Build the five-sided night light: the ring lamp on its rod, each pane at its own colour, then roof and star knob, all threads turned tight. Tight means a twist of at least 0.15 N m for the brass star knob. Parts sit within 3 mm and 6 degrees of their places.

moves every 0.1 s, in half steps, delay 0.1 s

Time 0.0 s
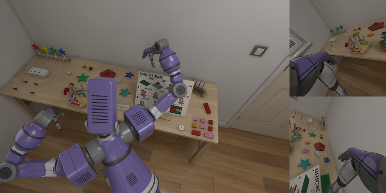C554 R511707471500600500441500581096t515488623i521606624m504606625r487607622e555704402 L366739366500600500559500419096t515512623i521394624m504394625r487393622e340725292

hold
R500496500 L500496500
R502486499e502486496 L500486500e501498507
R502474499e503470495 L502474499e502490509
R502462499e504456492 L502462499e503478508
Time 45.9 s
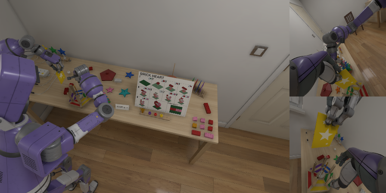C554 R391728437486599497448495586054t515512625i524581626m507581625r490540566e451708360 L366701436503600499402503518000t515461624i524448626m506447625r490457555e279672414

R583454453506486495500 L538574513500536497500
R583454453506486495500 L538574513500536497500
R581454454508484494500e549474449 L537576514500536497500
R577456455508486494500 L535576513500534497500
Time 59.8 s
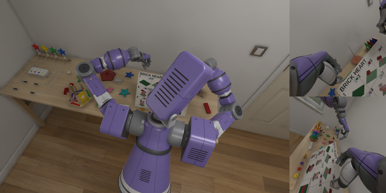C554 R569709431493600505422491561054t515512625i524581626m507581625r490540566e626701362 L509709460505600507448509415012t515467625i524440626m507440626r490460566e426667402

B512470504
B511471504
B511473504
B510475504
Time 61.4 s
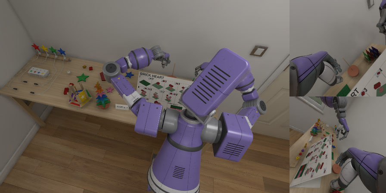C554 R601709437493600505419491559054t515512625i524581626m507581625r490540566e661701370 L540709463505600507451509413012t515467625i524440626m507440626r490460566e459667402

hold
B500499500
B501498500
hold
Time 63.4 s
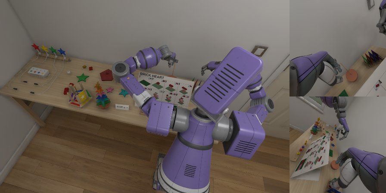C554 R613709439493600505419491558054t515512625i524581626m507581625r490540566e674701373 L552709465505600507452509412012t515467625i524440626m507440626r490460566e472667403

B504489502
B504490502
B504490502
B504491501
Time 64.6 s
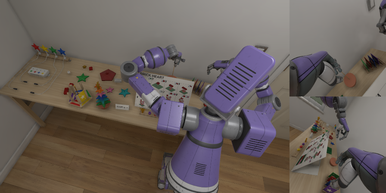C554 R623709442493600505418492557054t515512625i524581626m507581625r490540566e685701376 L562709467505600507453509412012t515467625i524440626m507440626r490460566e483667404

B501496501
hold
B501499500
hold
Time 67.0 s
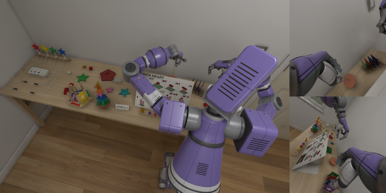C554 R625709442493600505418491557054t515512625i524581626m507581625r490540566e687701377 L563709467505600507454509412012t515467625i524440626m507440626r490460566e484667404

B505510475
B509517457
B512522443
B514525435
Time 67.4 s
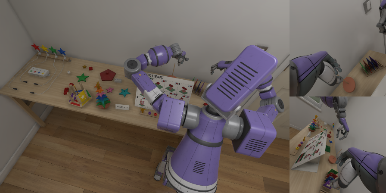C554 R632709441493600506423491564054t515512625i524581626m507581625r490540566e687701369 L572709471505600507446509416012t515467625i524440626m507440626r490460566e489667419

B515525435
B514523438
B511518451
B507513466
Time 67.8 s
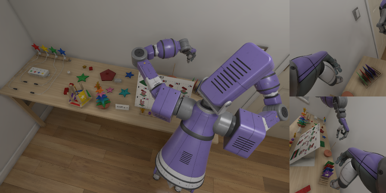C554 R644709438495600507436491576054t515512625i524581626m507581625r490540566e686701357 L591709479506600506432508428012t515467625i524440626m507440626r490460566e500667441

B503506485
hold
hold
hold
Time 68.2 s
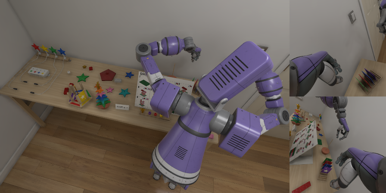C554 R647709437495600507439491579054t515512625i524581626m507581625r490540566e686701356 L596709479507600505429509431012t515467625i524440626m507440626r490460566e502667444

hold
hold
hold
hold
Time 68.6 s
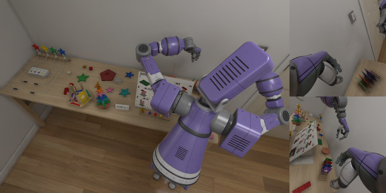C554 R647709437495600507439491579054t515512625i524581626m507581625r490540566e686701356 L596709479507600505429509430012t515467625i524440626m507440626r490460566e502667444

R489522519500494500500t500505500i500495500m500495500
R476544541500488500500t500511500i500489500m500489500
R467562559500484500500t500512500i500488500m500488500
R465566563500482500500t500511500i500487500m500488500
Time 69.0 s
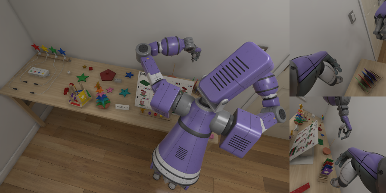C554 R644715442494600506435491576040t515519625i524574626m507574625r490540566e684703359 L596709479507600506429509430012t515467625i524440626m507440626r490460566e502667444

R464570564500482500500t500511500i500489500m500489500
R463570567502482499500t500510500i500494500m500495500
R462568565502482499500t500504500i500496500m500495500
R464570564501482502500m500499500
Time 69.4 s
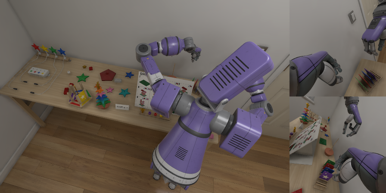C554 R637730456494600505425492566016t515531625i524562626m507563625r490540566e675707370 L596709479507600506429509430012t515467625i524440626m507440626r490460566e502667444

R467576559501484502500t500505498i499495499m500495499r500500499
R471580551502486499500t500502500i500499500m500499500r500499500
R479584534502490499500t500501500r500500501
R489578519502494499500r500500501
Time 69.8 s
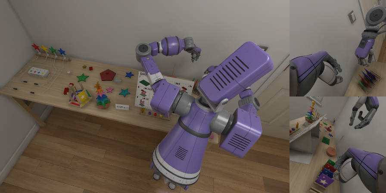C554 R629748468493600504418491557011t515534624i524560626m507560625r490540566e660712382 L596709480507600506429509430012t515467625i524440626m507440626r490460566e502667444

R496564508i500501500
R500546503
R500526500
R502512499
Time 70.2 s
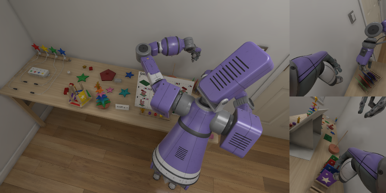C554 R629758469493600505417491556012t515533624i524560626m507560625r490540566e657715383 L596709479507600506429509431012t515467625i524440626m507440626r490460566e502667444

R501502502
hold
hold
hold
R498520501
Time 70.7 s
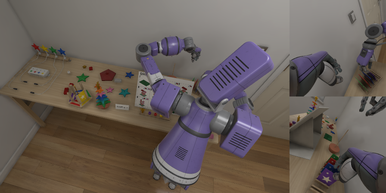C554 R629759469493600505417491556012t515533624i524560626m507560625r490540566e657715383 L596709479507600505429509430012t515467625i524440626m507440626r490460566e502667444

R498540501498498501500
R497544500
R498530501
R500518500
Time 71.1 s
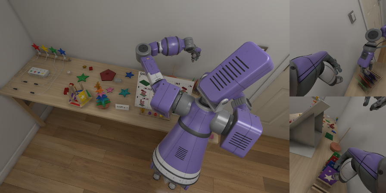C554 R629765469492600504417491555012t515533624i524560626m507560625r490540566e654717384 L596709479507600505429509430012t515467625i524440626m507440626r490460566e502667444

hold
hold
hold
Rt500505500i500494500m500495500
hold
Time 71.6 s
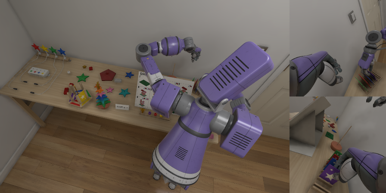C554 R629767469492600504417491555010t515534624i524560626m507559626r490540566e653718384 L596709479507600505429509430012t515467625i524440626m507440626r490460566e502667444

Rt500505500i500494500m500494500
Rt500505500i500494500m500494500
R500482500t500505500 L504488499500494500500
R500450500t500503499i499497499m500499499e520480500 L510470497500482500500
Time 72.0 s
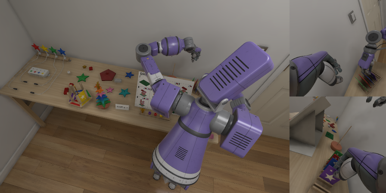C554 R629767469492600504417491555001t515538625i525554627m507554626r490540566e653718384 L596709479507600505429508430012t515467625i524440626m507440626r490460566e502667444

R501418502t501507497i498497498m499498498r500500498e527468499 L516450495500470500500
R500400500t501511495i498496497m499496496r500500497e524462502 L519440495500464500500
R500392500i500499498m499495497e519458505 L522436496500462500500
R500390500t502513496i500496498m500494498r500500497e516452508 L522434496501460502500
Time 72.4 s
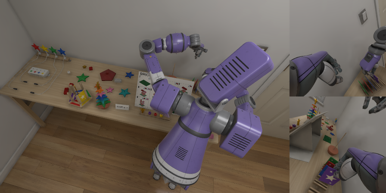C554 R629747469493600505417491555000t515539624i523552626m506553625r490540564e659710384 L600696479506600507449509415012t515467625i524440626m507440626r490460566e510660445

R503396488500498500500t502511497i499494498r500500497e521456501 L521442494501460502500
R509400470500496500500e531464488 L521454494500460500500
R517418444500494500500r500500497e545482470 L522476496500460500500
R522438422500494500500e556496451 L522498496501460502500
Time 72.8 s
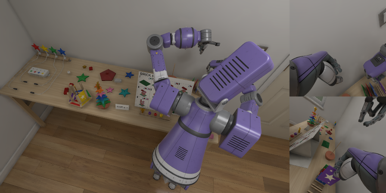C554 R630728465493600505416491554000t515539624i524552626m507553626r490540561e663703384 L604687478503600508472508404012t515467625i524440626m507440626r490460566e518653445

R527458408498492501500m499494497r500501497 L522518496501462502500
R529464401498492501500 L522532496500460500500
R529466401498490501500 L522538496500460500500
R529466401497490500500r500501498 L522540496500460500500
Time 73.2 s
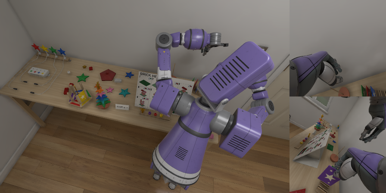C554 R636717443493600505413491548000t515539624i524552626m506553626r490541558e677704368 L609692477500600509504509400012t515467625i524440626m507440626r490460566e534650445

R529466401497490500500 L522540496501462502500
R529466401497492500500 L521540494501462502500e563508496
R527466405498492501500 L519544495500462500500e560512496
R527466408498492501500 L520556497500460500500e563522496
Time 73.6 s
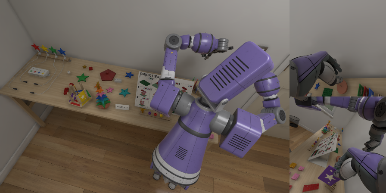C554 R641711425493600504410492544000t515539624i524552626m506553626r490542556e684703358 L613700476498600509528509405012t515467625i524440626m507440626r490460566e544652445

R522472422498492501500 L520576497500462500500e565520492
R517482444497494500500 L520596497500464500500e563532494
R510488464 L518608496500466500500e562552498
R506494482498498501500 L518612496500468500500e560566499
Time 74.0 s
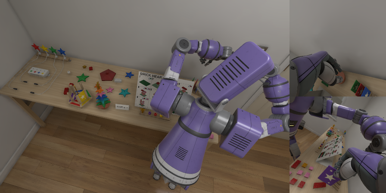C554 R646705410494600503408493540000t515539624i524552626m506553626r490542556e689701345 L617719475495600507556509417012t515467625i524440626m507440626r490460566e560660444

Re504496492 L518614496500468500500e556574494
R502498499 L518612496500468500500e554574488
L516606498500470500500
L515608496500472500500
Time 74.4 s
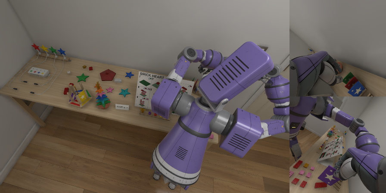C554 R646705409493600503408492539000t515539624i524552626m506553626r490542556e690701344 L620740474494600506572509431012t515467625i524440626m507440626r490460566e569671442

L513586497502476499500
L510568497500482500500
L506540498500490500500
L502520499
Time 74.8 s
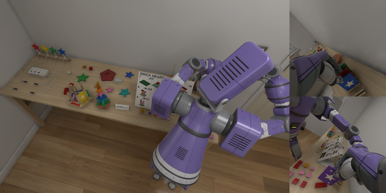C554 R646705409493600503408492539000t515539624i524552626m506553626r490542556e690701344 L623757474493600504582509443012t515467625i524440626m507440626r490460566e578686438

L501506502502498499500
hold
L500500500
hold
hold
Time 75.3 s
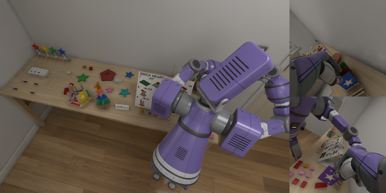C554 R646705409493600503408492539000t515539624i524552626m506553626r490542556e690701344 L623759474493600505583509444012t515467625i524440626m507440626r490460566e580689436

L495520504
L494540505500498500500
L494544502
L497532500
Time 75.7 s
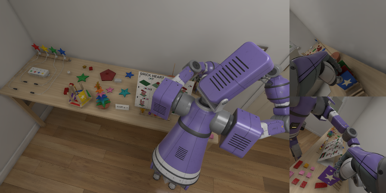C554 R646705409493600503408492539000t515539624i524552626m506553626r490542556e690701344 L622764474493600505583509445012t515467625i524440626m507440626r490460566e580691436

L500516500
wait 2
L500500500
Lt500496500i500504500m500504500
Lt500494500i500506500m500506500
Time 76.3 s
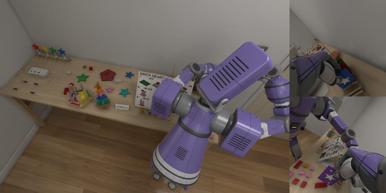C554 R646705409493600503408492539000t515539624i524552626m506553626r490542556e690701344 L622767474493600505583509445011t515466625i524440626m507440626r490460566e580694435

Lt500494500i500506500m500506500
Lt500494499i499507499m500506499
L500494500i499503499m500502499
L500468500t501492497i499504498m499503498r500500498
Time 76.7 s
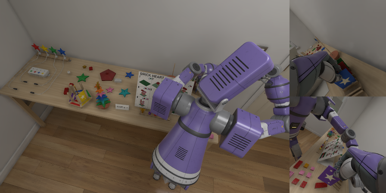C554 R646705409493600503408492539000t515539624i524552626m506553626r490542556e690701344 L622767474493600505583509445001t515461625i524446626m507446626r490460566e580694435

L500438500t501488496i499504498m499504498r500500497
L500414500t501489496i499505498
L500402500m500505497r500500497
L500396500r500500497
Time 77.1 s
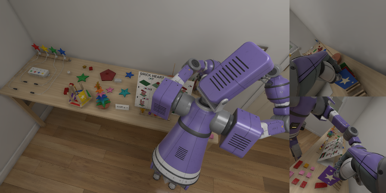C554 R646705409493600503408492539000t515539624i524552626m506553626r490542556e690701344 L622756474493600505583509445000t515460624i524446625m506446625r490459564e578687438

L498396501498502501500
L496398501498506501500m499505498r500500497
L493400501500512500500e481428505
L487406500500522500500e464418506
